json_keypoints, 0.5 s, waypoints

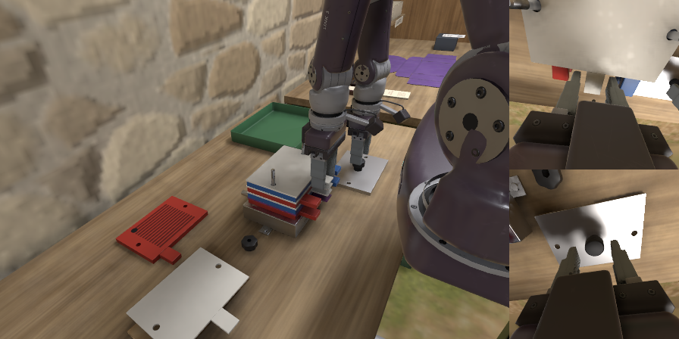R 294 -257 878, -1 0 -100, 1 -100 0, 50. L 312 -51 927, -1 0 -100, 0 -100 0, 41. Base. Camera 109 478 1324, 49 -67 -56, -83 -55 -6
{"right": {"points": [295.6, -257.1, 998.0, 294.0, -221.8, 878.1, 294.5, -291.9, 877.9]}, "left": {"points": [312.6, -51.1, 1047.4, 311.7, -81.2, 927.3, 311.6, -19.8, 927.6]}, "base": [0.0, 0.0, 0.000]}

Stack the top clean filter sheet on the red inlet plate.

{"right": {"points": [295.8, -257.1, 997.9, 294.3, -221.8, 877.9, 294.8, -292.0, 877.8]}, "left": {"points": [313.2, -51.2, 1047.6, 312.4, -72.0, 927.5, 312.3, -29.7, 927.6]}, "base": [0.1, 0.0, 0.000]}
